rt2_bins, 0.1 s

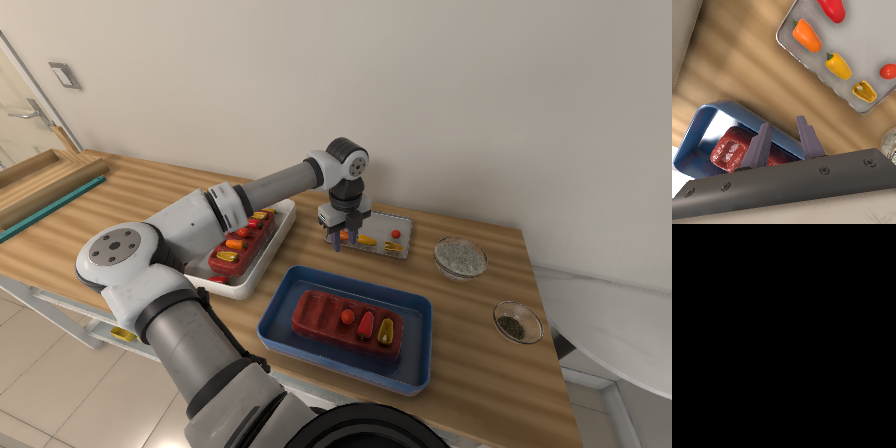R 684 123 85, -1 -1 -100, 75 -66 0, 36. Base. Head 16 43. Camera 250 22 561, 71 20 -68, 27 -96 0

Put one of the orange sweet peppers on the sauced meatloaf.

0 145 134 128 128 127 151 173 128 128 128 128 128
